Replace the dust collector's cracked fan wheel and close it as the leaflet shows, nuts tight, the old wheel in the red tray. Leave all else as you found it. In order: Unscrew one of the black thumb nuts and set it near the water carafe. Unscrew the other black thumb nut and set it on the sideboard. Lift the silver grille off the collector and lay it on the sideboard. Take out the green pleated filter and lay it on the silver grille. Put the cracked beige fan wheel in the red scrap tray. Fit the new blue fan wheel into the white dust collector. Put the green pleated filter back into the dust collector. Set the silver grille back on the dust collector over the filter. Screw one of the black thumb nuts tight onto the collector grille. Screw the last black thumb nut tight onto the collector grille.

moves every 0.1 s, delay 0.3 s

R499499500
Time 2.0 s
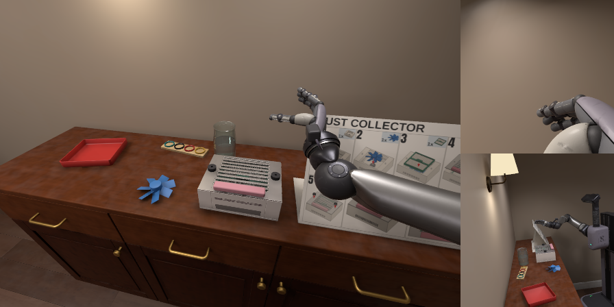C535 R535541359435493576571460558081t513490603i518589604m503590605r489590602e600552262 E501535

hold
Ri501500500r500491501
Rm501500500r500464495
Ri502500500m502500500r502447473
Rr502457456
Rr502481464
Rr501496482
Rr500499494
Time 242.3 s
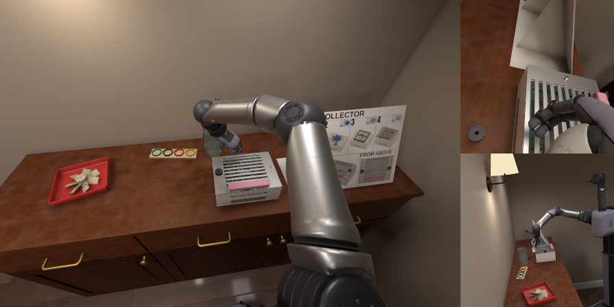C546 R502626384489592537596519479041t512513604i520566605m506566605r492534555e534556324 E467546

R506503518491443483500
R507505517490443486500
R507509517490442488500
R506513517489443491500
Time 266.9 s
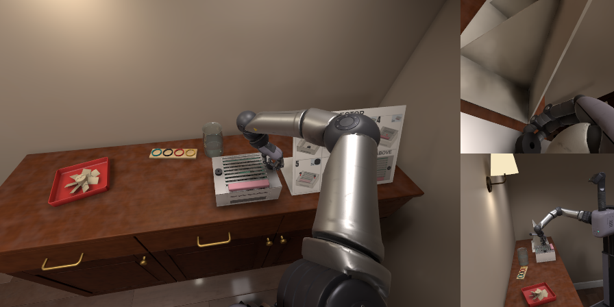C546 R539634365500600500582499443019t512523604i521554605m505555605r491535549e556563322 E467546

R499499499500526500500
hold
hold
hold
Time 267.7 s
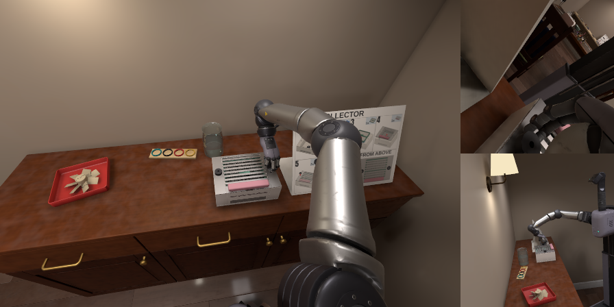C546 R538634365500600500521500402019t513524604i521555605m505555605r491536547e555567323 E467546

R499499499500469500500t500497500i500502500m500503500
R499499499500450500500t500496500i500503500m500504500
R500499499500436500500t500495500i500506500m500505500r500499503
R500499499500431500500i499504500r500499504
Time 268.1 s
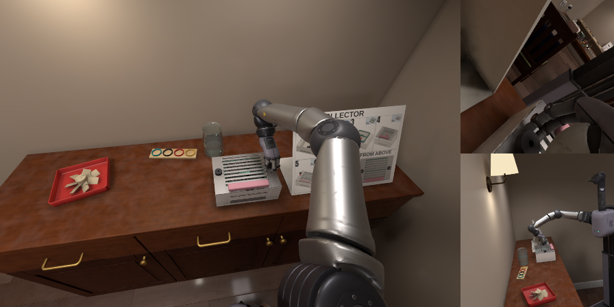C546 R538634366500600500529499404023t513522604i521558606m506558606r491536547e554567323 E467546

R500499499500430500500t499497500r500499505
R500499499500430500500r500499505e532495484
R500499499500431500500
R500499499500431500500r500500503
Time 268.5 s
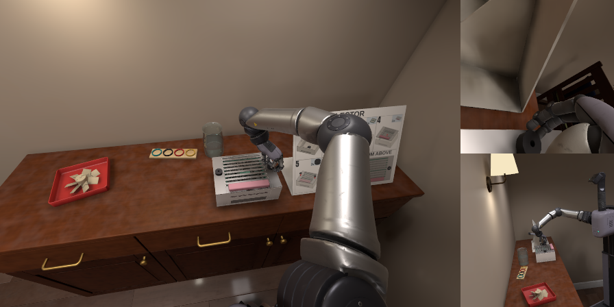C546 R539634366500600500592500460033t513517604i520563606m506563606r491534551e559561321 E467546

R499499499500430500500
R499499498500430500500
R497500498500431500500
R497500498500432500500e546585446
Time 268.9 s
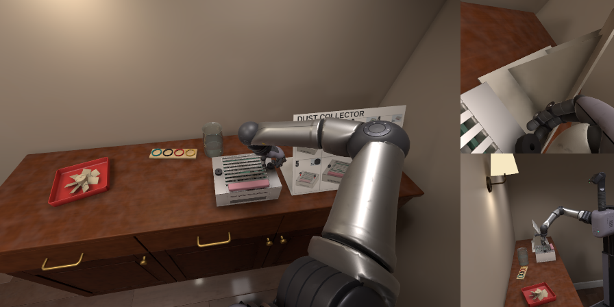C546 R539634366500600500595500532034t513516604i520563606m506563606r491534555e569561315 E467546

R497500499501432500500
R502499500501435499500
R503498501502453499500
R502499501502474499500
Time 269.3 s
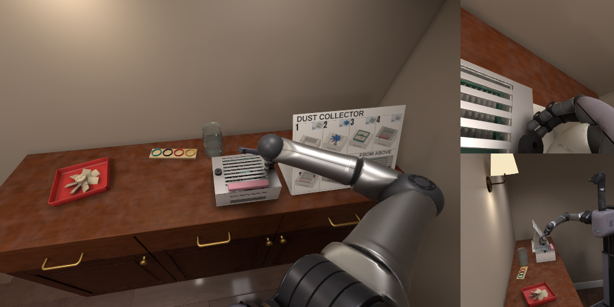C546 R537634365499600498530502595034t513516604i520563606m506563606r491534556e590588296 E467546

hold
hold
hold
R500499499499501500500t500503500i500496500m500496500
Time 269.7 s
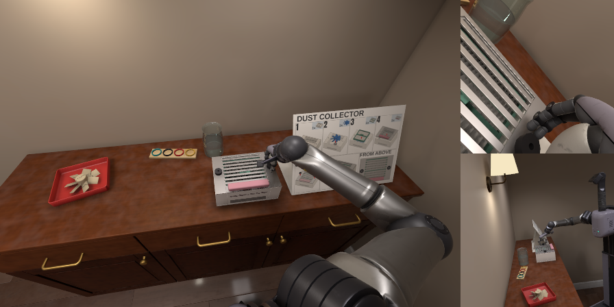C546 R538633366500600500488500599034t513516604i520563606m506563606r491534556e593596288 E467546

Rt500505500i500494500m500494500
R499499499i500494500m500494500
R499500499500501500500t500504500i500494500m500494500
Rt500504500i500494500m500494500
R499500500500501500500t500499500i500494500m500494500
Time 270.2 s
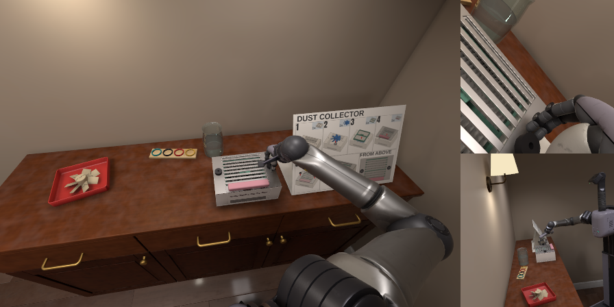C546 R538633366500600500488500599027t513519604i520558606m506559606r491534556e593596288 E467546

R499500499500501500500t500504499i500497499m500497498
R499500499500505500500t501511497i499495498m499495497r500500498
R499500498499525500500t502518495i499493497m499493496
R498500499499547500500i498492497r500500497
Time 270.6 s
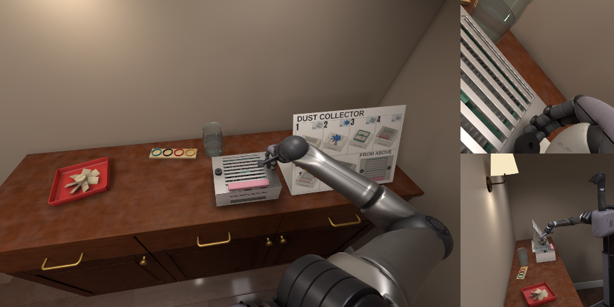C546 R538633366500600500489500599022t512520605i520554606m506555606r491534556e593596288 E467546

R498499499500564500500t503516496i498490497m500491497
R499499500501571499500r500500498
R500499500501573498500r500500498
R500499500500573498500r500500498
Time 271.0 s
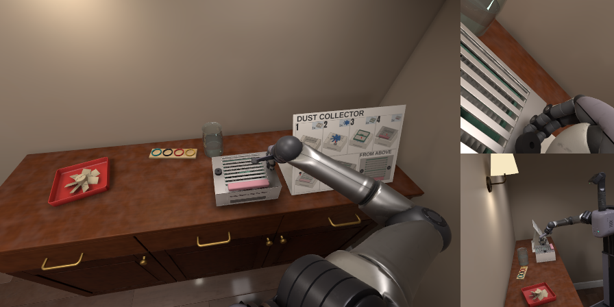C546 R538634366500600498514502599019t511523604i520554605m505555605r491534554e591592292 E467546

R499499499500573498500
R499499499500572499500t503517495m500493497r500501498
R498499499501571499500
R498499499500571499500
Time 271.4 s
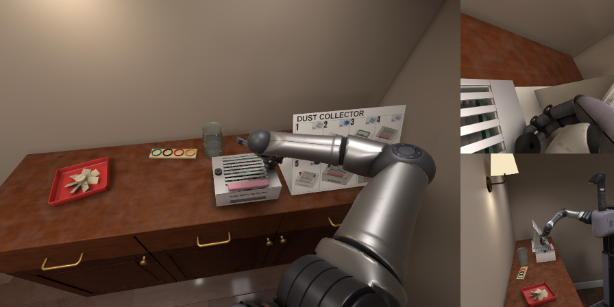C546 R539634366500600499589501545019t512522604i520554605m505554605r491534551e572563314 E467546

R498499499500571499500r500501498
R498499500500572500500
R498499500501572500500
R498499500501567500500
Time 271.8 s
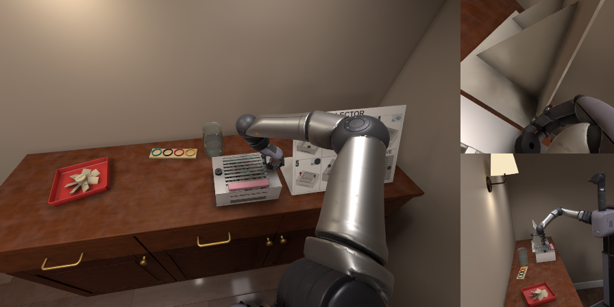C546 R539634365500600500596500471019t512522604i520554605m506554605r491535549e561561320 E467546

R499499500500547500500
R499499500500524500500
hold
hold
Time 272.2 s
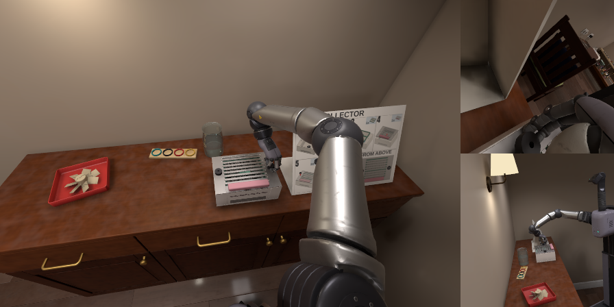C546 R538634365500600500540500408019t512523604i520554606m506555605r491536547e555566323 E467546

hold
R499499500500498500500t502512497i499492498m499493498
R499499500500497500500t501504499i500497499m500498499
R499499500500494500500t500499500i500501500m500501500
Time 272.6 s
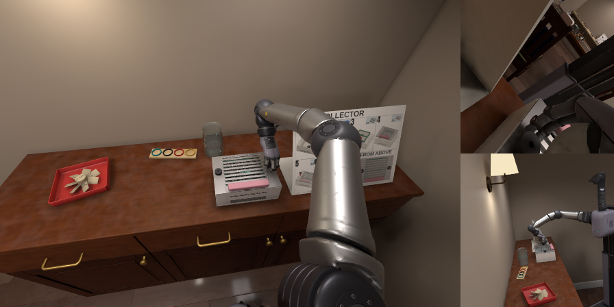C546 R538634366500600499519499402019t512523604i520555606m506555605r491536547e555567323 E467546

R499499499501487501500t500498500i499502500m500502500
R499499499501469501500t500497500i499503500m500503500
R499499499500449501500t500495500i500503500m500504500
R500499499500436500500t500495500i500506499m500507499r500499503
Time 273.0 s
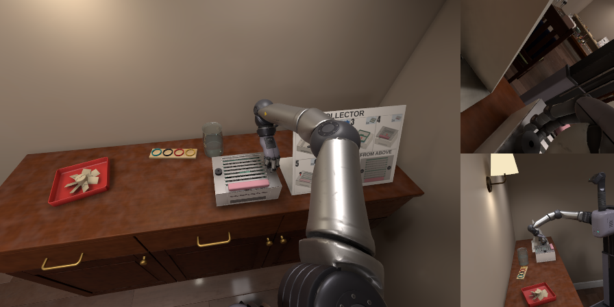C546 R538634366500600499526499403023t513522604i520557606m505557606r491536547e555567323 E467546

R500499499500431500500m500505499r500499504
R500499499500430500500i500503500m500502500r500499505
R500499499500430500500r500499504
R499499499500430500500i500499500r500499504
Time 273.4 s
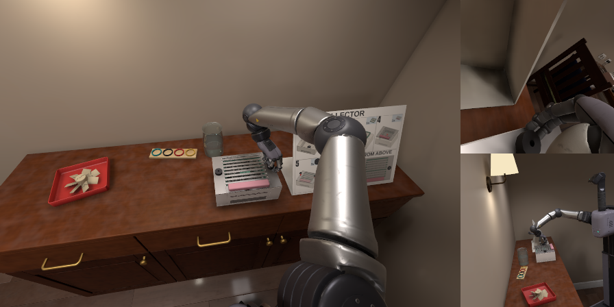C546 R538634365500600499574500433032t512517604i520562605m505562605r491535549e556564322 E467546

R499499499500431500500
R499499498500431500500
R499499498500431501500
R498500498500431501500e558574452
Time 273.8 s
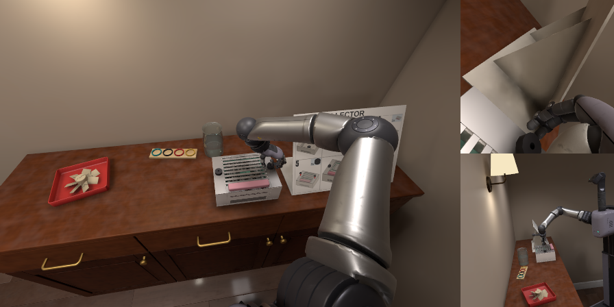C546 R539634366500600499599500511034t512516604i520563605m505563605r491534554e565561318 E467546

R497500499501432501500e546592445
R498500500501432500500
R501499500502434499500
R503499500502452499500
